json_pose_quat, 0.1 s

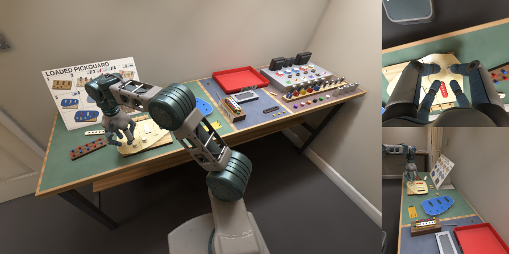R 539 326 77, -1 -1 -100, 77 64 -1, 38, tips 0 -29 157, 29 0 157, 0 28 157, -29 0 157. Base. Head -13 47. Camera 18 146 647, 67 -16 -73, -23 -97 0
{"arm": {"position": [0.539, 0.326, 0.077], "rotation": [0.003, -0.423, -0.906, 0.006], "gripper": 0.038, "thumb": [0.000, -0.029, 0.157], "index": [0.029, 0.000, 0.157], "middle": [0.000, 0.028, 0.157], "ring": [-0.029, 0.000, 0.157]}, "base": [0.000, 0.000, 0.000], "head": [-0.230, 0.813]}

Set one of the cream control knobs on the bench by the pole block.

{"arm": {"position": [0.537, 0.337, 0.060], "rotation": [0.004, -0.439, -0.898, 0.002], "thumb": [0.000, -0.028, 0.157], "index": [0.029, 0.000, 0.158], "middle": [0.000, 0.027, 0.157], "ring": [-0.028, 0.000, 0.158]}}
